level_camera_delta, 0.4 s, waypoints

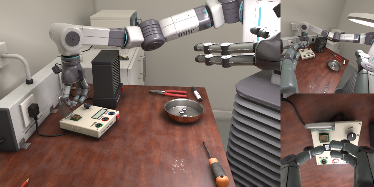R -225 412 808, 0 100 0, 40 0 92, 11, tips 0 -15 129, 12 13 130, -12 13 131. L 180 124 515, -47 7 88, 86 -20 48, 126, tips 0 75 145, 12 -74 147, -12 -74 147. Camera 508, 0 42 91, 100 1 0

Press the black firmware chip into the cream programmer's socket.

R501500498500500500489t500504498i500496498m500496498 L500500500
